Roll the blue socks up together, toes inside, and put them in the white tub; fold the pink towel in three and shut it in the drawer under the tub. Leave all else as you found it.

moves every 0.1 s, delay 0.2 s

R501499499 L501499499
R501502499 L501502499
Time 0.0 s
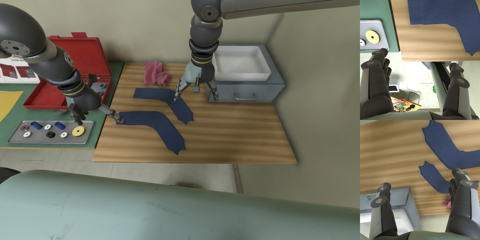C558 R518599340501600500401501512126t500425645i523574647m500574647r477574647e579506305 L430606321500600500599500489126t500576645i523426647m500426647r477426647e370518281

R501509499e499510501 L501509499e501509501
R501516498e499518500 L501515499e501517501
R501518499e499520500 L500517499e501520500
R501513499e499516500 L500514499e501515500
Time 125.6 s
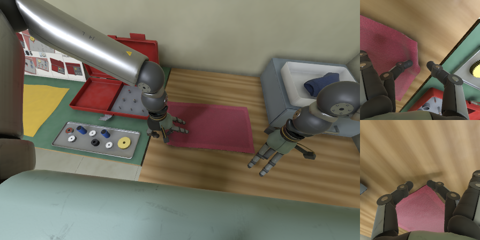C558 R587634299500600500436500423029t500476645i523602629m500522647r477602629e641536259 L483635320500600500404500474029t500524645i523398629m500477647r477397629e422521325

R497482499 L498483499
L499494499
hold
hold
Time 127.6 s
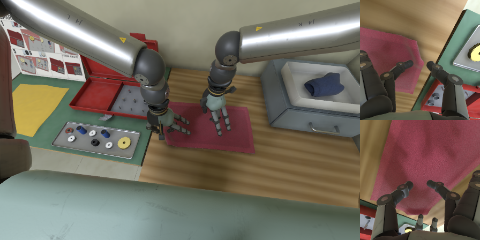C558 R531626339500600500555500417029t500476645i523602629m500522647r477602629e589521308 L485627319500600500400500495028t500524645i523397629m500478646r477397629e423514322

R457502529501471501500 L502502499500505500500
R458502528501472501500 L502501499500504500500
R459502528501471500500 L503502498500504500500
R463505526501472500500 L503505498500504500500
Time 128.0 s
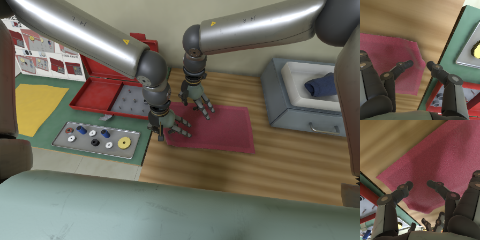C558 R512628352500600499585499447029t500476645i523602629m500522647r477602629e567522314 L486628318500600500400500503028t500524645i523397629m500478646r477397629e424515323

R469508522501475501500e455519499 L502508498500504500500
R480514514501485501500e472526501 L502514498500503500500
R490519507e483528502 L502519499
R497523503e492528503 L501523499e507515507
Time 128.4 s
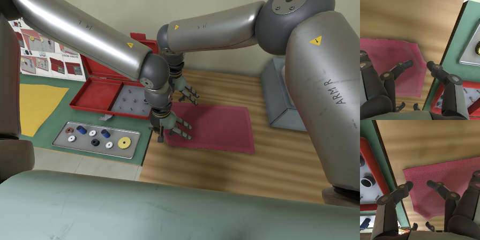C558 R495631365500600499599500489029t500476645i523602629m500522647r477602629e542530314 L487631318500600500400500509028t500524645i523397629m500478646r477397629e427518324

R500523500e497526503 L500523499e507514506
R501515498e499517502 L501515499e504510504
Le500505502
Rt500501500
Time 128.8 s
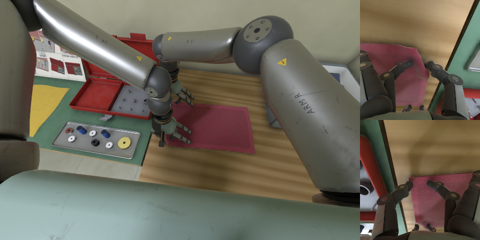C558 R493640366500600499600500491029t500476645i523602629m500522647r477602629e540539315 L487640318500600500400500510028t500524645i523397629m500478646r477397629e429523326

Rt500506499i500498502m500493499r500498502 L498503499m500497503
Rt500511497i500495504m500485495r500496504 Lt500498500
Rt500521492i500494505m500470487r500494505 Lt500495500m500501502
Rt500530485i500494505m500461476r500494505 Lm500502502
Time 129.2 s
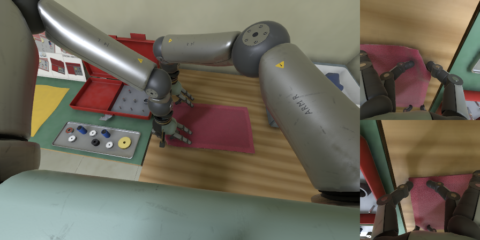C558 R493641367500600500600500491027t500477645i523602630m500521646r477602629e540540316 L488640318501600500400501510026t500524645i523397629m500480645r477397629e429523327

Rt500526486i500494505m500469479r500494505 Lt500495500m500497501
Ri500494505m500470480r500493505 Lt500495500
Rt500524487i500494504m500469480 Lt500495500
Ri500496503r500494504 Lt500495500m500496502
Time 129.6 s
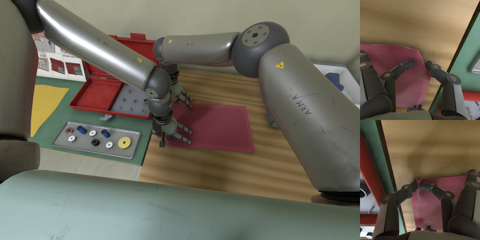C558 R493641367499600500600501491000t500488641i523595636m500506641r477595636e540540316 L488640318501600500400501510021t500519645i523397629m500480645r477397629e429523327

Rt500524487i500497502r500494504 L499503499t500495500
Ri500497502r500494504 Lt500495500m500496502
Rt500525487i500498501 Lt500495500
Rm500468479r500498501 Lt500495500
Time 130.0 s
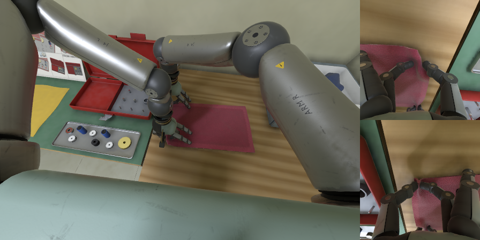C558 R493641367499600500600501491000t500488642i523589640m500506641r477587641e540540316 L488640318501600500400501510016t500513645i523397629m500480644r477397629e429523327

Rt500525486i500498501 Lt500495500
Ri500497502m500467478 Lt500495500
Ri500497502r500498501 Lt500495500m500496502
Lt500494499
Rt500526486i500499500 Lt500498499m500497502
Ri500500499r500498501 Lt500488493i500502501m500516496r500503503
Ri500500499 Lt500478486i500504504m500532486r500506505
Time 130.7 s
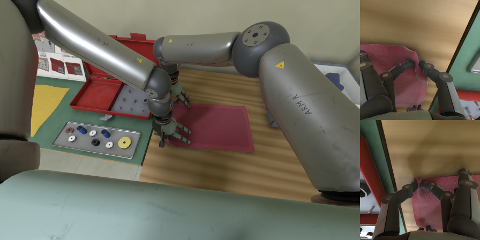C558 R493641367499600500600501491000t500488642i523585643m500506641r477585642e540540316 L488640318501600500400501510009t500505645i523397629m500479644r477397629e429523327

Rt500526485i500497501r500498501 Lt500472480i500506505m500542476r500506505
Ri500494503m500466477r500498501 Li500506505m500539477r500506505
Li500506505r500506505
Rr500498501 Li500506505r500507505
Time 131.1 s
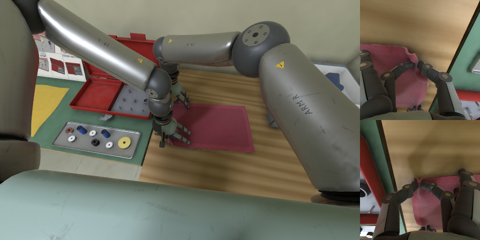C558 R493641367499600500600501491000t500488642i523581643m500506642r477584643e540540315 L488641318501600500400501510001t500501643i523403634m500483643r477403634e429523327

Li500507505r500507505
Rr500498501 Li500505503r500506504
Li500503502r500506504
R503498499r500498501 L500499499i500503502r500504502
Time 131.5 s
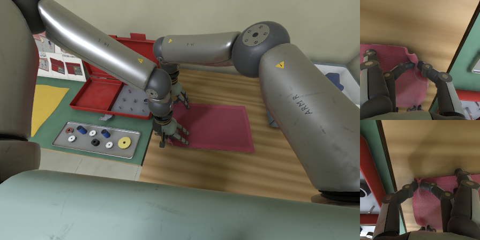C558 R493641367499600500600501491000t500488642i523578645m500506642r477583643e540540315 L488641318501600500400501510001t500501643i523410639m500483643r477410639e429523327

R510485499 L507486498i500504503
R517470498r500498501 L515472497i500503502r500501501
R524464496r500498501 L523466497i500501500r500503502
R528468495 L528469496i500498498r500502501
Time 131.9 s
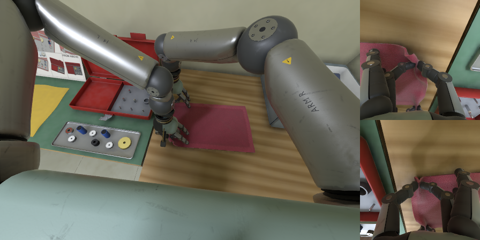C558 R496637366500600500600500491000t500488642i523578645m500506642r477582644e543538315 L490637318500600500400500510001t500502643i523413641m500483643r477415642e430522326

R533475496 L533476496r500499499e526485497
R537482497r500499500 L536483497r500499499e532489497
R540491496 L539491497r500501500
R539498495r500499500 L539498496
